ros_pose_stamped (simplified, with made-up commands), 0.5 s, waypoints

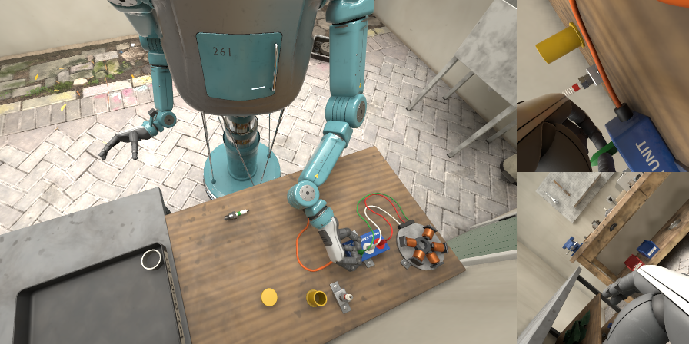R 189 -433 744, 99 -17 1, -17 -98 -7, 96, tips 15 -12 123, 21 106 124, 4 106 125. L 585 294 835, 23 94 -27, -97 25 6, 1, tips 17 -35 106, 18 -57 108, 7 -45 63. Base. Camera 661 -16 1460, -47 8 -88, 8 100 5
right_pose: {position: {x: 0.1890, y: -0.4334, z: 0.7441}, orientation: {x: 0.697, y: -0.083, z: 0.711, w: 0.035}}
right_gripper: {position: 0.0960}
right_thumb: {thumb_x: 0.0150, thumb_y: -0.0120, thumb_z: 0.1231}
right_index: {index_x: 0.0212, index_y: 0.1056, index_z: 0.1243}
right_middle: {middle_x: 0.0040, middle_y: 0.1063, middle_z: 0.1253}
left_pose: {position: {x: 0.5849, y: 0.2941, z: 0.8351}, orientation: {x: -0.475, y: 0.641, z: 0.387, w: 0.463}}
left_gripper: {position: 0.0009}
left_thumb: {thumb_x: 0.0173, thumb_y: -0.0348, thumb_z: 0.1059}
left_index: {index_x: 0.0185, index_y: -0.0565, index_z: 0.1079}
left_middle: {middle_x: 0.0068, middle_y: -0.0450, middle_z: 0.0627}
base: {forward: 0.0000, left: 0.0000, turn_left: 0.000}

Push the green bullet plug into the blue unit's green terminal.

right_pose: {position: {x: 0.1897, y: -0.4330, z: 0.7445}, orientation: {x: 0.697, y: -0.083, z: 0.711, w: 0.036}}
left_pose: {position: {x: 0.5850, y: 0.2943, z: 0.8340}, orientation: {x: -0.474, y: 0.643, z: 0.388, w: 0.460}}
left_gripper: {position: 0.0004}
left_thumb: {thumb_x: 0.0216, thumb_y: -0.0567, thumb_z: 0.0919}
left_index: {index_x: 0.0235, index_y: -0.0354, index_z: 0.0919}
left_middle: {middle_x: 0.0068, middle_y: -0.0449, middle_z: 0.0619}
